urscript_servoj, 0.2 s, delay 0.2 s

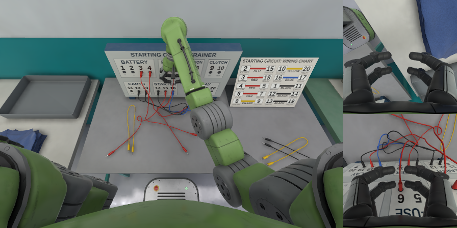R joints -21 20 69 29 57 -146 -10, 586 -7 1080, 10 0 -99, 1 100 0, 16, tips 18 -16 130, 18 16 131, -18 17 130, -18 -17 130. L joints 71 2 72 33 131 139 -60, 253 644 976, 6 -4 -100, 45 89 -1, 33, tips 19 25 131, 18 -24 131, -18 -24 131, -18 24 131. Torso joints 762. Base. Head 0 60. Camera 102 3 1591, 50 0 -87, 0 -100 0
servoj([-0.3752, 0.3417, 1.2126, 0.4978, 0.9863, -2.5503, -0.1735]) # right
rq_move(223) # right
set_thumb([0.018, -0.016, 0.130]) # right
set_index([0.018, 0.016, 0.131]) # right
set_middle([-0.018, 0.017, 0.130]) # right
set_ring([-0.018, -0.017, 0.130]) # right
servoj([1.2461, 0.0332, 1.2652, 0.5841, 2.2875, 2.4330, -1.0521]) # left
rq_move(188) # left
set_thumb([0.019, 0.025, 0.131]) # left
set_index([0.018, -0.024, 0.131]) # left
set_middle([-0.018, -0.024, 0.131]) # left
set_ring([-0.018, 0.024, 0.131]) # left
set_torso([0.762])
set_base([0.000, 0.000, 0.0000])
set_head([0.0009, 1.0472])

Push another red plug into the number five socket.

servoj([-0.4341, -0.2948, 1.6977, 0.7428, 0.9531, -2.5557, 0.3147]) # right
rq_move(221) # right
set_thumb([0.018, -0.018, 0.130]) # right
set_index([0.018, 0.017, 0.130]) # right
set_ring([-0.018, -0.017, 0.131]) # right
servoj([1.2434, 0.0332, 1.2651, 0.5847, 2.2864, 2.4326, -1.0495]) # left
rq_move(189) # left
